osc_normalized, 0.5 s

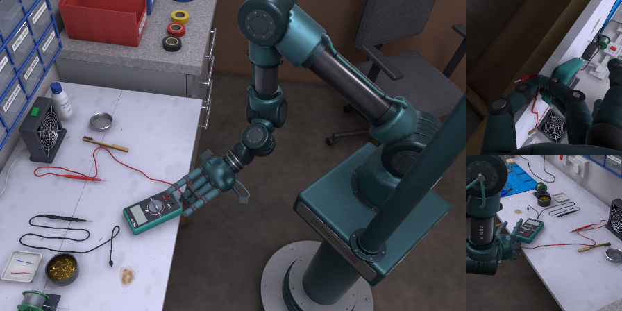R 329 429 758, 12 84 -53, -29 54 79, 0, tips 0 -19 146, 35 88 140, 12 -5 142, -12 0 146, -35 89 140. Camera -127 763 1654, 43 -46 -77, -64 -76 9

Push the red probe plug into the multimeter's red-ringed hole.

[-0.001, -0.004, 0.012, 0.000, 0.000, 0.000, 1.00, 0.000, 0.007, -0.003, 0.000, -0.044, 0.020, 0.000, 0.000, 0.000, 0.000, -0.006, 0.004, 0.000, -0.030, 0.016]
